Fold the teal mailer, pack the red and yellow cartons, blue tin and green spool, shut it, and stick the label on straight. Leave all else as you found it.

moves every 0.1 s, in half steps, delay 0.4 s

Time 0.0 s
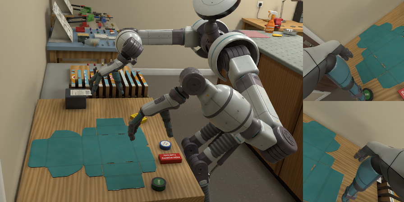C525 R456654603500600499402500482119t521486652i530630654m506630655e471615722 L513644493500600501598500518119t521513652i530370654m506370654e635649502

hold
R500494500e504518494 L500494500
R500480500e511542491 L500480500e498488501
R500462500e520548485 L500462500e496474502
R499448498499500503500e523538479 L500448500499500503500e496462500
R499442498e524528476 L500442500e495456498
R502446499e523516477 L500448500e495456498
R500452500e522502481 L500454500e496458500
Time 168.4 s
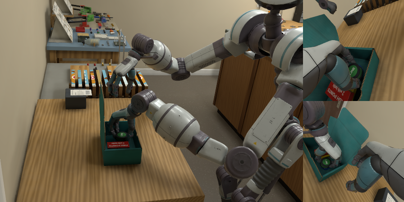C525 R475645587494600495429492430059t521519653i530599655m506598655e553647690 L481686553500600500585500447046t521477653i530409655m505411654e597660482

R478428420497524508500t500499500i500498500 L500494500t500509501i500491500m500487500
R469438415495524509500t500504499i500496499m500498499 L500460500t500511501i500489500m501483500
R462448414495524509500t500501500i500499500 L499422498t500511500i500490500m501485500
R462466418496524511500t500501500i500499500 L503404488502498499500t500508500i500492500m500492500
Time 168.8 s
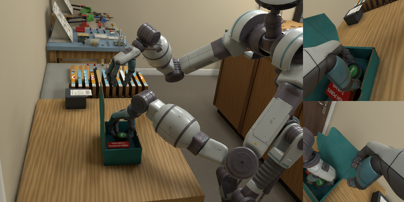C525 R473625569486599493417484446035t521530653i530585655m506585655e542644674 L481686553500600500585500447050t521479653i530408655m505410654e597660482

R465488426496524511500t500504500i500498500m500499500 L510416469505496498500t500504500m500498500
R471520439496524511500t500501500i500501500m500501500 L523442438511492495500
R476538450495522509500 L532464409515488494500
R487534471496514506500 L537480392516486491500
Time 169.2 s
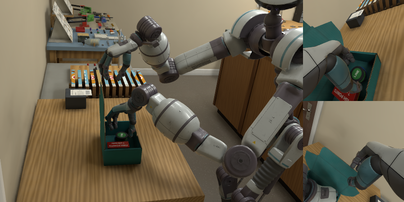C525 R466613552480598493410479462030t521532653i530582655m506583654e532638653 L481676553500600500585500447078t521491653i530394655m506391654e595658481

R495514489 L537480390516488491500
L538480393516488491500
L539480395516486493500
L537482392516486493500
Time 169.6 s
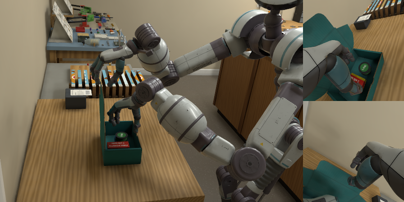C525 R460617540474596494406473477030t521533653i530583655m506583654e530637639 L487665539503600508588501453083t521494653i530391655m506390654e598655473

L537482390516486491500
L537482390517488490500
L537484401516488491500
L523490438508492494500
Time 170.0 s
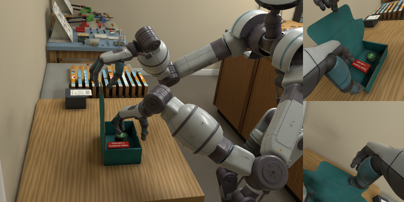C525 R460617539472596493407472478030t521533653i530583655m506584654e531638638 L495660517506598520592502462083t521494653i530391655m506390654e612653461

L507498477
L498500501500500500500
hold
hold
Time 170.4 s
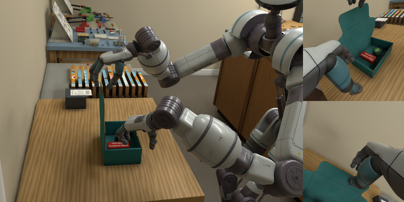C525 R460617539472596493407472478030t521533653i530583655m506584654e531638638 L503657495510594532595501470083t521494653i530391655m506390654e624650451

R504518498t500501500i500498500m500499500e502504510 L482492484510490498500t500499500m500502500
R504536498t500505500i500495500m500496500 L463484470522480495500t500495500i500504500m500505500
R502546499i500495500 L453480464525476493500t500492500i500507500m500508500
R500540500t500504500i500494500m500496500 L453482468525474493500t500490500i500510500m500510500
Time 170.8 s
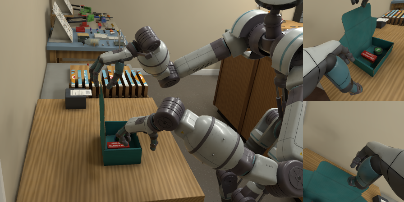C525 R460617539472596493407472478030t521533653i530583655m506584654e531638638 L503656495510594533596501470083t521494653i530391655m506390654e626650450

R502524499t500504500i500494500m500496500 L455484472526474495500t500490500i500511500m500511500
Rt500504500i500494500m500496500 L456486476526474495500t500490500i500511500m500511500
Rt500504500i500494500m500496500 L456486480524474496500t500491500i500506500m500506500
Rt500504500i500494500m500496500 L455488487524474496500t500492500i500505500m500505500
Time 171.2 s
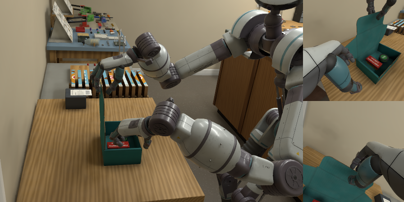C525 R461623539472596493407472478023t521536653i530579655m506581654e533641640 L497653490508589545598500481074t521489654i530395655m506395654e622650452

R500500500501500502500t500504500i500494499m500496500 L454494494524474496500t500497500i500504500m500504500
R501502502499500507500t500504500i500494499m500496500 L454496499524476496500t500501500i500502500m500501500
R503502503495500519500t500504500i500496500m500496500 L455496502526476495500t501495499i500505499m500502500
R508504503492500532500t500502500i500501500m500496500 L456496504526474495500t500498500i500501500m500501500
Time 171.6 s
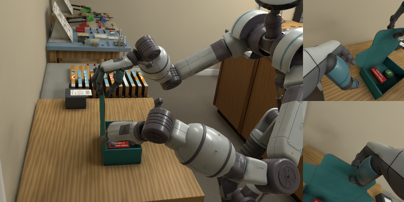C525 R461626539472596493407471478011t522541653i530571655m506575654e534643641 L486649485501577564600497502048t521476654i530408655m506408654e618651455

R512506503490500537500t500499500i500501500m500496500 L455496507524474496500m500501500
R515510504491500539500m500496500 L459498507522476495500
R517510503491500539500t500504499i500496499m500500499e535534544 L474498505514484496500
R517512503491500539500t501513497i500491497m500498499
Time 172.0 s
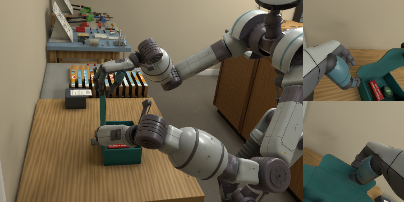C525 R461626539463593492410463479003t522545653i530567655m506570654e535644643 L476648486491564577598491519040t522472653i530413654m506411654e613654460

R517514503490500537500t502521493i499486494m500496497
R517516503490500537500t502523492i499484494m500494498
R518520505491500539500t502521492m500494497
R518524505492500541500e548536534
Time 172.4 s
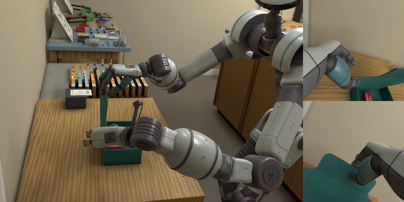C525 R463627540440579486423438482004t522544653i530568655m506568654e542652651 L469647487482554583594485530040t521472654i530412655m506412654e610656466

R518530505492500541500m501495497e548534529
R518536505491500539500e550536524
R517548503491500539500e551536521
R517556503490500537500
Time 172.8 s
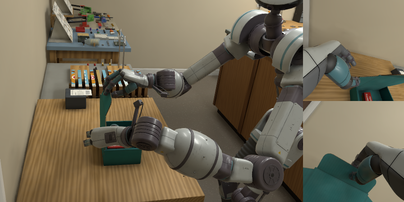C525 R466628540422559482442420487000t521547653i530567655m505568654e551660658 L469647487482554582594485530040t521472654i530412655m506412654e610657466

R511544500495500524500t502516494m500491496
hold
R496510495501500502500
hold
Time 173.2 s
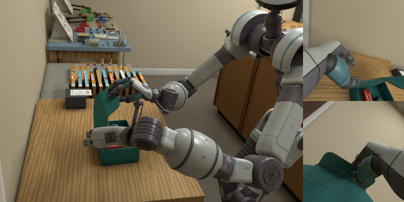C525 R470633542409535479466406493000t522550652i530567655m506570654e560666663 L469647487482554582594485530040t521472654i530412655m506412654e610657466

hold
hold
R501512497t502512496i500488495m501494498
R503516497t501504499i500496499m500498500
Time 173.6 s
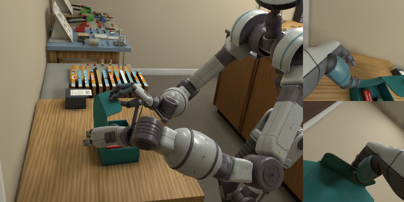C525 R471637542406527478474404494000t521550652i530567655m505569654e564669664 L469647487482554582594485530040t521472654i530412655m506412654e610656466

R503522497500500496500t500500499i500501500m500501500
R500524496501500493500t500500499
R498532496503500488500t500499499i500500499m500501499
R497540497505500482500t500499500i500499499
R496544495506498478500t500497500i500500499m500501499e500502500
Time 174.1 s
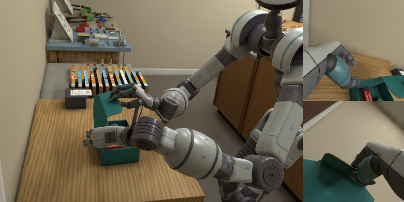C525 R472638542406527478474404494000t522549652i530567655m506569654e565669664 L469647487482554582594485530040t521472654i530412655m506412654e610657466

R494542496506500473500t500494500i499504498m500504499e497498499
R502538499507500471500t500490500i499508498m501505498
R514526502507500471500t500488500i500508497m501505498
R533510511506498473500t500487500i500508497m502509498
